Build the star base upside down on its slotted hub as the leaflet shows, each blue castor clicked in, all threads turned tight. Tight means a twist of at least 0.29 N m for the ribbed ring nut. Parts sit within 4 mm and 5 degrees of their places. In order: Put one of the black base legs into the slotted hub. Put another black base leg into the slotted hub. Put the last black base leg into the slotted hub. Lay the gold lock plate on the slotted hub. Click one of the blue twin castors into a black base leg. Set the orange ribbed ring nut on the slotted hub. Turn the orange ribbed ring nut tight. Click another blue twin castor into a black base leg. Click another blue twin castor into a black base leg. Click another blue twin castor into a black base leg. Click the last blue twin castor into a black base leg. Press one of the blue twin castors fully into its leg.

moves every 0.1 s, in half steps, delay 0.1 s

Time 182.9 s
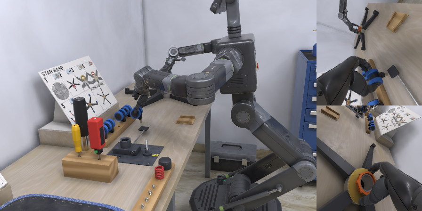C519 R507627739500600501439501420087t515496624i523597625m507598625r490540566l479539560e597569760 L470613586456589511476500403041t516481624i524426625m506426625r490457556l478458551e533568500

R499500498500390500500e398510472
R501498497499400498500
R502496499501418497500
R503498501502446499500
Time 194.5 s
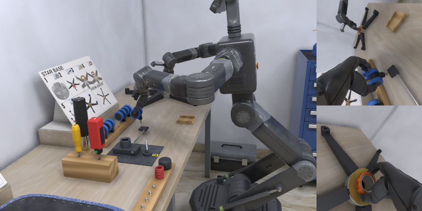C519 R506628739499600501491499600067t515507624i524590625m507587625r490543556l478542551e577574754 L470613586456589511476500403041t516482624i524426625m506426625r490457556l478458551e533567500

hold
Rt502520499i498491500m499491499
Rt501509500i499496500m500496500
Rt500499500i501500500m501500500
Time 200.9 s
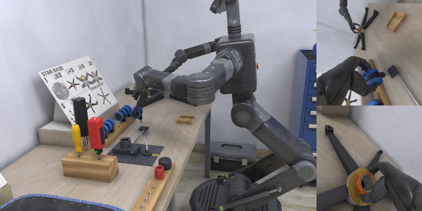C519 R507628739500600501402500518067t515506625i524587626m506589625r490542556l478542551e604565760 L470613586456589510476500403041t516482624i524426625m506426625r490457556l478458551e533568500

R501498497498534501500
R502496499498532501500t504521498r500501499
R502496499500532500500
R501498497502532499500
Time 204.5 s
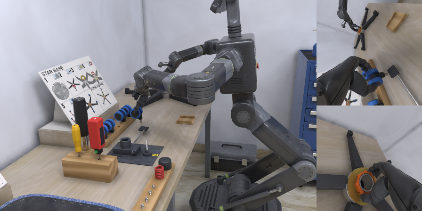C519 R507628739501600500451500587065t515506624i524587625m505586625r490543556l478542551e587569758 L470613586456589511476500403041t515481624i524426625m506426625r490457556l478458551e533567500

R496498497t500499500i500501500m500501500
R498494496t501499500i500502500m500502500 L500496500
R499476498t502498500i500502500m500503500
R499452498t502495500i500505500m501506500r500500501l500500501
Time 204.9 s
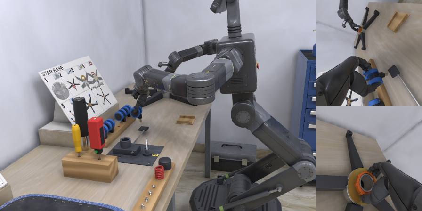C519 R507628739500600501452499588069t514504624i524589625m504587626r490543556l478542551e586569758 L470612586456589510477500403041t515481624i524426625m506426625r490457556l478458551e533567500

R495436487500492500500t502490500i500510500m502512499r500499504
R491436473501484497500t500490500i500510500m502512500r500497505l501498505
R482452456504474495500t500494500m501507500r500498506l500499503
R475476443506466495500r500499503l501498505
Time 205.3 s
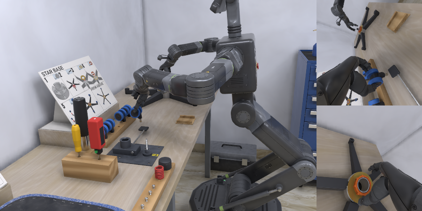C519 R505615735501600501445499584091t515493624i524600625m506600625r490541560l479540554e585566758 L470612586456589510477500403041t515481624i524426625m506426625r490457556l478458551e533567500

R471490436506464495500r500500502l500499504e461492489
R471494436505462497500r500500502e461492486
R473494435504462495500r500500502e460496484
R473496435506462495500r500500502l501500501e457498482
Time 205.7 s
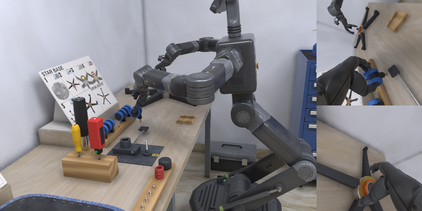C519 R498614722503600507425498566092t515493624i524601625m506600625r490540563l478539559e577565755 L470612586456589510477500403041t515481624i524426625m506426625r490457556l478458551e533567500

R471494436507462496500r500500502e455496478
R471494436505462497500r500500502
R473494435505462497500
R473496435505462497500
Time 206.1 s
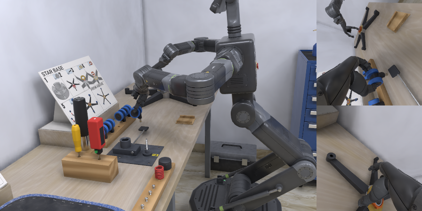C519 R492613709504599512409499542092t515493624i524601625m506600625r490540566l479539559e568564751 L470612586456589510477500403041t515481624i524426625m506426625r490457556l478458551e533567500

R474496437505464497500
R473494435506462499500
R473494435507462501500e460490471
R474494437507462501500
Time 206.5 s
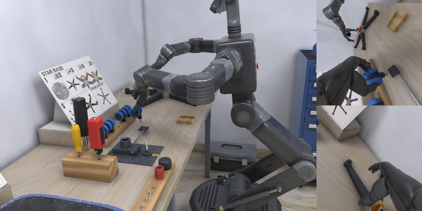C519 R485612695502598518401499516092t515493624i524601625m506600625r490540566l479539559e559564746 L470612586456589510477500403041t515481624i524426625m506426625r490457556l478458551e533567500

R477494438507462501500
R476494436507462501500
R475494434507462501500
R474496437505464502500
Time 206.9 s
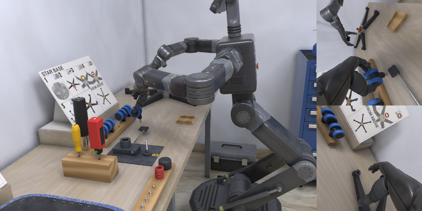C519 R479611681496597524401499488092t515493624i524601625m506600625r490540566l479539559e551563740 L470612586456589510477500403041t515481624i524426625m506426625r490457556l478458551e533567500

R475496439506464503500e470492468
R475494439506462503500
R475494439506462503500
R477496438505462504500
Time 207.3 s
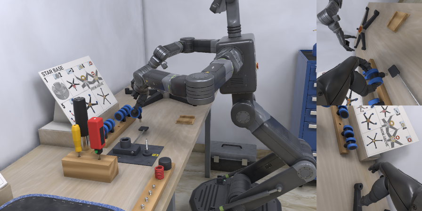C519 R472611668488596527408500461092t515493624i524601625m506600625r490540566l479539559e544561733 L470612586456589510477500403041t515481624i524426625m506426625r490457556l478458551e533567500

R477494438505462506500
R475494439505462506500
R474494437504462507500e475494461
R475494439503462505500
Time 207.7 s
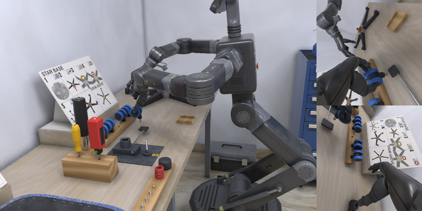C519 R466610655478594526422499437092t515493624i524601625m506600625r490540566l479539559e538561725 L470612586456589510477500403041t515481624i524426625m506426625r490457556l478458551e533567500

R475494439504462507500
R476496440504462507500
R476494440504462507500
R477494442504464507500
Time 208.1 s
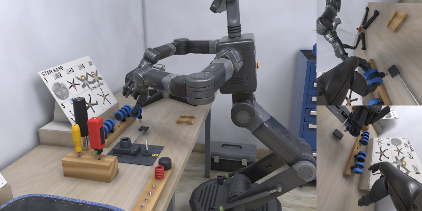C519 R459609641467592522443499418092t515493624i524601625m506600625r490540566l479539559e533561717 L470612586456589510477500403041t515481624i524426625m506426625r490457556l478458551e533567500

R480498447504468507500
R482500453503470505500
R485508463502476504500 Lm500518494
R488518472502482504500
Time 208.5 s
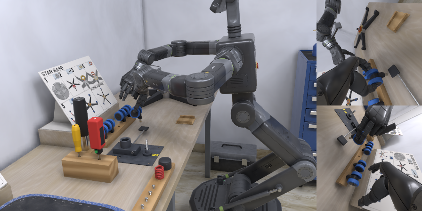C519 R454609630460590516463500407092t515493624i524601625m506600625r490540566l479539559e529562708 L470612586456589510477500403041t515481624i524426625m506426625r490457556l478458551e533567500

R494524483502488504500
R499522494
R503512501e499502498
R504504503498500501500
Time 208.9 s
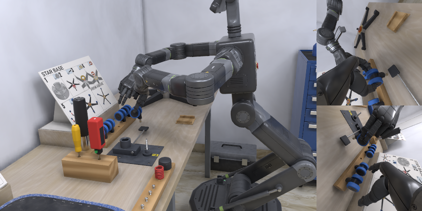C519 R452614627457589514470500405092t515493624i524601625m506600625r490540566l479539559e527566704 L470612586456589510477500403041t515481624i524426625m506426625r490457556l478458551e533567500

hold
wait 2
Rt500503500i500498500m500498500
Rt500508500i500492500m500492500
Rt500512500i500488500m500488500
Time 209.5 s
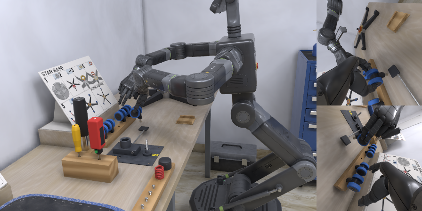C519 R452615627457589513470500405091t515494624i524600625m506600625r490540566l479539559e527565704 L470612586456589510477500403041t515481624i524426625m506426625r490457556l478458551e533567500

Rt499512500i500489500m500488500
Rt499511500i500489500m500489500
Rt500505500i499498500m500497500
Rt500501500i500499500m500499500
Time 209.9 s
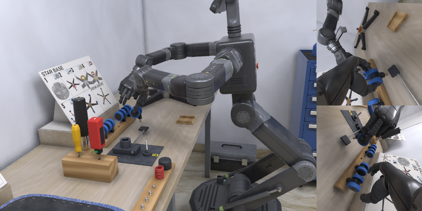C519 R452615627457589513470500405063t515508624i524586626m506586625r490540566l479539559e527565704 L470612586456589510477500403041t515481624i524426625m506426625r490457556l478458551e533567500

Rt501500500i500499500m500499500
Rt500508500i500494500m500495500r500500499l500500499
Rt500501500i500499500m500498500r499500500l500500501
Rt500503500i500498500m500498500r499500500l500500501
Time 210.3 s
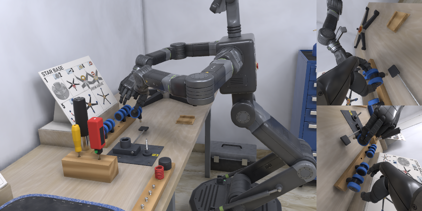C519 R452615627457589513470500405054t515513625i524582626m506582625r490540566l479539559e527565704 L470612586456589510477500403041t515481624i524426625m506426625r490457556l478458551e533567500

Rt500498500m501500500r500500501l500500501
Ri500499500
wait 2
R505516502m499500500
R508534503
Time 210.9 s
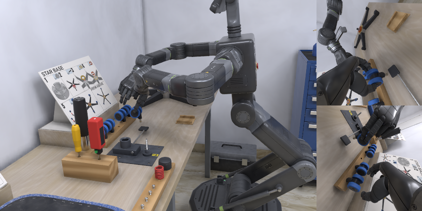C519 R452615627457589513470500405055t515512625i524582626m507582625r490540566l479539560e527565704 L470612586456589510477500403041t515481624i524426625m506426625r490457556l478458551e533567500

R508542503
R505538502
R503528501
R503518501
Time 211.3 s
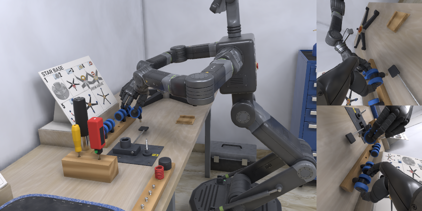C519 R453624627457589513470500405055t515512625i524582626m506582625r490540566l479539560e528570704 L470612586456589510477500403041t515481624i524426625m506426625r490457556l478458551e533567500

R503510501m501501500
Rm501502500
hold
Rm502504501
Rt500503500i500497500m502499501
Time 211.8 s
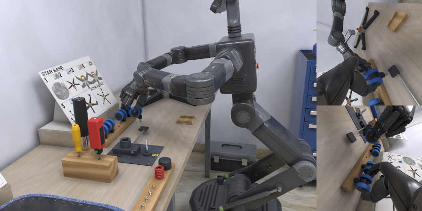C519 R453625627456589512470498405054t515512625i524582626m505579625r490540566l479539560e528572704 L470612586456589510477500403041t515481624i524426625m506426625r490457556l478458551e533567500

Rt500505500i500495500m501496501
R504506500i500495500
Rt500505500i500495500m501496500
Rt500499500i500495500m501500500
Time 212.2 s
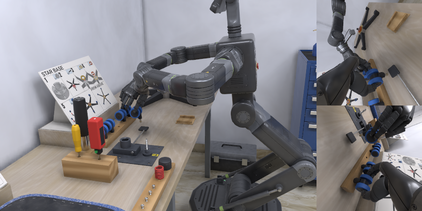C519 R453625627456589512470498405046t515515625i524577626m505576625r490540566l479539560e528572705 L470612586456589510477500403041t515481624i524426625m506426625r490457556l478458551e533567500

Rt500499500i500494500
Rt500507499i500497499m501497499r500500499l500500499
Rt501524495i499492498m501491498r500500497l500500498
Rt503537489i498485496m500485495l501500497
